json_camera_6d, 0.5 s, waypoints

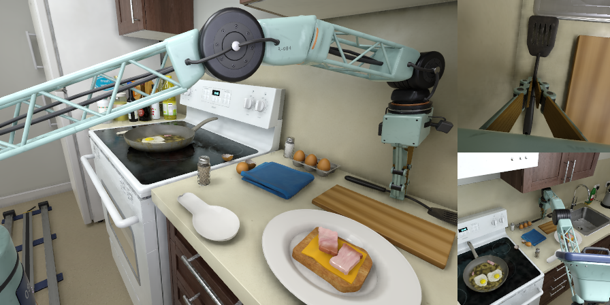R 507 114 658, 15 93 33, -76 32 -56, 8. Base. Camera 1259, 4 -93 -35
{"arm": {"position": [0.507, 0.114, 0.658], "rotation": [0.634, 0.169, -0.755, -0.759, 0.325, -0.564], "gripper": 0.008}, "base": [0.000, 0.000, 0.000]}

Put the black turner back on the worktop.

{"arm": {"position": [0.505, 0.097, 0.649], "rotation": [0.634, 0.169, -0.755, -0.759, 0.325, -0.564], "gripper": 0.000}, "base": [0.000, 0.000, 0.000]}
